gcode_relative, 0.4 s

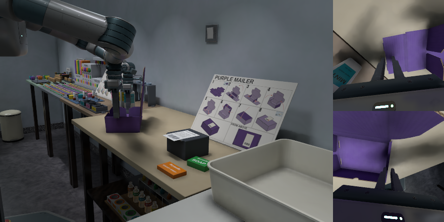R 486 -61 89, 2 1 -100, -28 -96 -2, 16. L 610 312 14, -3 -9 -100, -27 -96 9, 24. Base. Camera 312 -1297 386, 31 92 -22, 95 -32 0

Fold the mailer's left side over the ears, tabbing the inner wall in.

T1 G91 G1 X0.0 Y0.0 Z0.0 A0.0 B0.0 C0.0 S15.5
T2 G91 G1 X-2.5 Y-7.8 Z0.3
